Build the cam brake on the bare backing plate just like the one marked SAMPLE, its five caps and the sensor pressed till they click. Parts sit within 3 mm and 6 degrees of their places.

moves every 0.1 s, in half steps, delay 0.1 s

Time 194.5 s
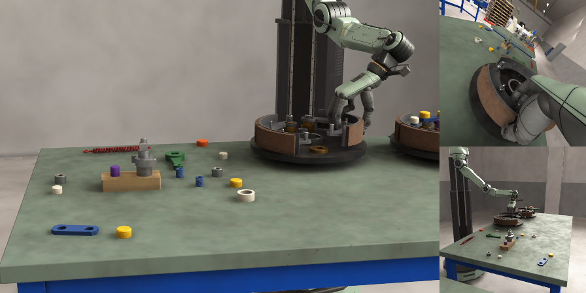C515 R593612722496600496401495488044t519522649i531587650m508584650r487552567e589542810

R500494503499498502500
R500492503499496502500
R500490503499496502500
R500488503500494503500
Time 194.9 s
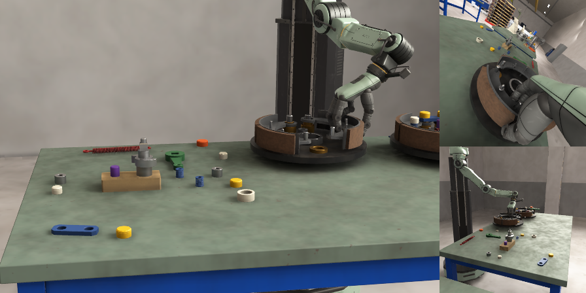C515 R593614722496600495401495487044t519523649i531587650m508584650r487552567e589542810

R500488503500496500500
R499490502500502497500
R499492502501504496500
R499494502502502494500
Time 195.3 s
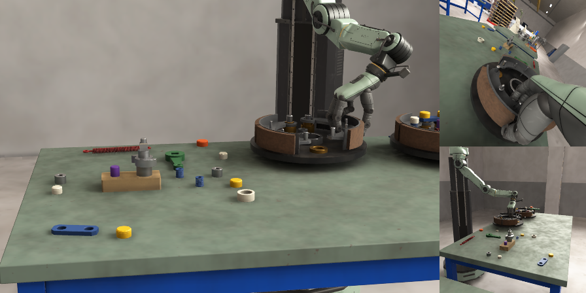C515 R593614722497600496401497486044t519523649i531587650m508584650r487552567e589543811

R499496502504500495500
R499498502502500497500
R499498502
hold
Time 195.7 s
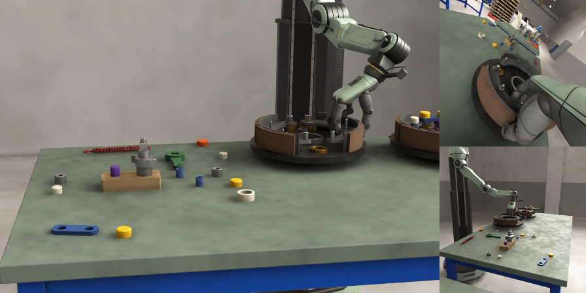C515 R593615722501600498401501486043t519523649i531587650m508583650r487552567e588543810

hold
R500500500t502517497i499492498m500494498
R500498500t501506499i500497499m500498499
R500496503t501499500i500501500m500501500
R499496502t500499500
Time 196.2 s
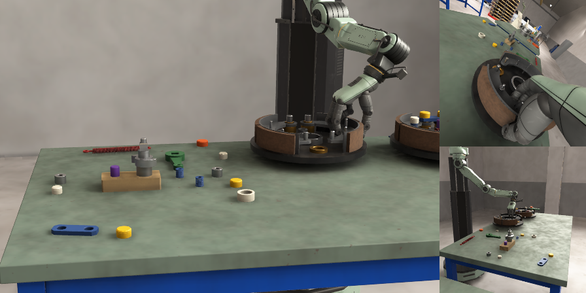C515 R593615722502600498401501486043t518523648i531587650m508584650r487552567e588542809

R499494502t500499500i500501500m500501500
R500492503m500501500
R500480503500500500500t500498500i500502500m500502500
R500466503t501495500i500506500m500508499r500498504
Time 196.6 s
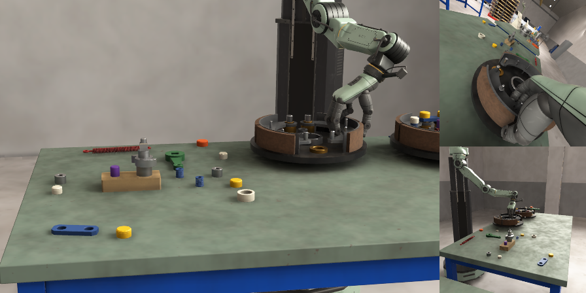C515 R593615722501600498401501486049t518520649i531590650m508587650r487552567e588543810

R500448500t501491500i500509500m500511498r500497507
R500444503t501492500i500508500m500511498r500497508
R500456503t500497500i500504500m500505500r500499507
R499470502t500501500m500500501r500500505
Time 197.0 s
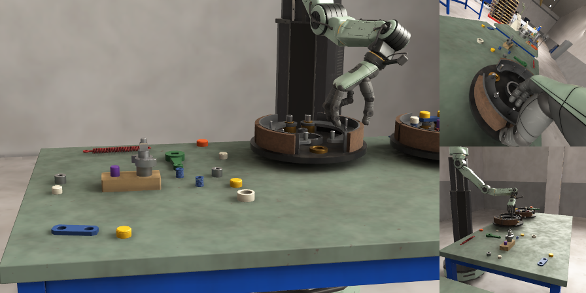C515 R593604722501600497401501486068t519512649i531599650m508599649r487549574e587544811

R500484500i500499500m500498501r500500504
hold
Rt500501500m500499500
hold
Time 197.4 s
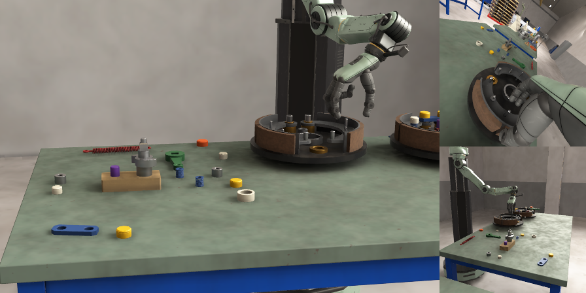C515 R593600722501600498401501486067t519513649i531599650m508599650r487549580e587544811

hold
Rt500497501i499504501m500494498
Rt500489501i496513501m498478487
Rt500481500i493519500m498462467
Rt500479498i491517498m500463454
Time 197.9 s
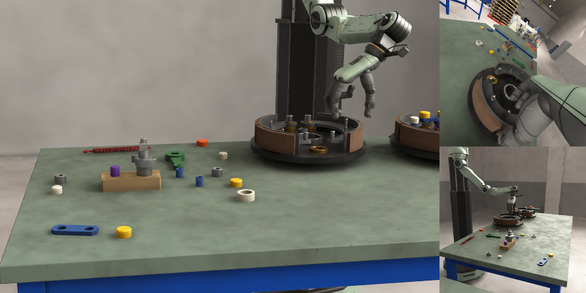C515 R593600722501600498401501486070t519506650i528608651m507582641r487549580e587544811

Rt500485498i493512498m498479459
Ri494508498m501492475
hold
Rm501500495
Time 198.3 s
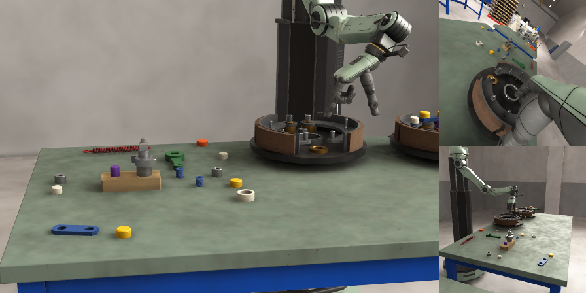C515 R593600722501600498401501486083t519487648i520625648m507553593r487549580e587544811

R496498499t500501500i499499500
R482486497500498500500t500505501i499496501
R464476495500496500500t501508501i500494501
R432478491500490500500t500510501i500493500
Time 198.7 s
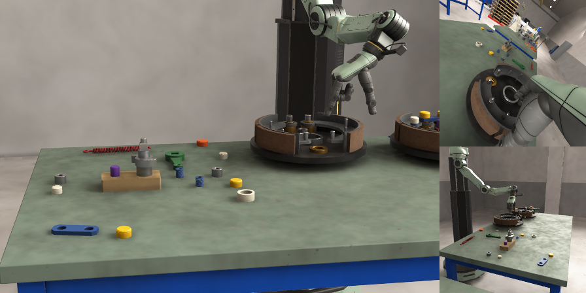C515 R590598722501600498401501485076t519491648i519618650m508553589r487549580e586545811

R400484486502486501500t500510500i500493499
R379490483502486501500t500510500
R373492481499484502500t500510500i500495499
R373492481499484502500t500509499i500493500
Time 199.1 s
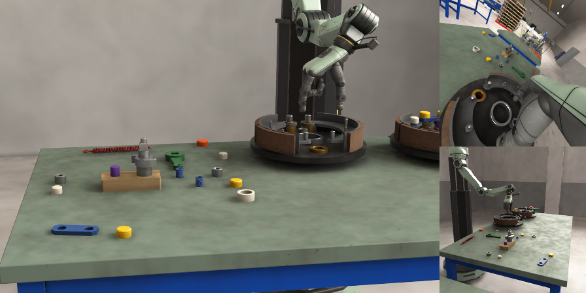C515 R567595719501600499403501475058t520504649i519609650m508553589r487549580e576550813

R376492481499484502500t500510493i500491496
R382492483499486502500t501511486i500490490
R395494486499486502500t502509484i502490485
R421494488499490502500t501504490i502491485
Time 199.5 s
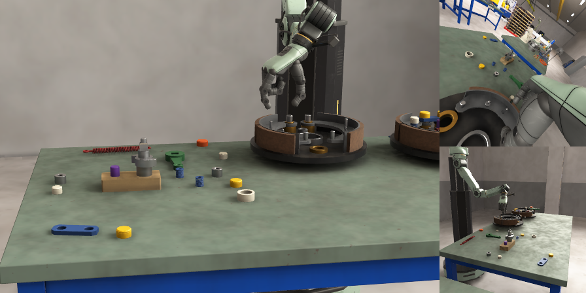C515 R541593715501600499407501464037t521518639i520596643m508553589r487549580e563554815

R448496493499494502500t501505493i501497492
R475498496i500499498
Rt501506497i500499502m500500499r500500499
Rt500498500i501499499m500499500r500499500
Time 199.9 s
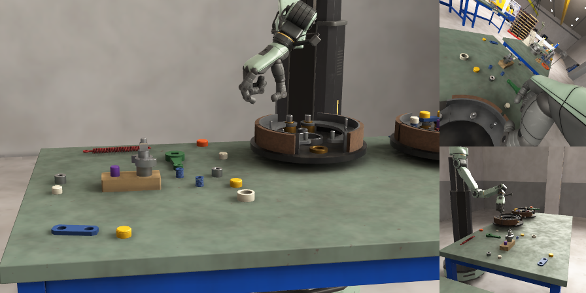C515 R531593714501600499409500459028t522524629i521590632m508553589r487549580e557554815

R500500500t499498502i500500499r500499500
Rt500503501i501495498m500500498r500500498
Rt500510498i501490497m500500496r500500496
Rt500499499i499502500m500500501r500500501 B504500500
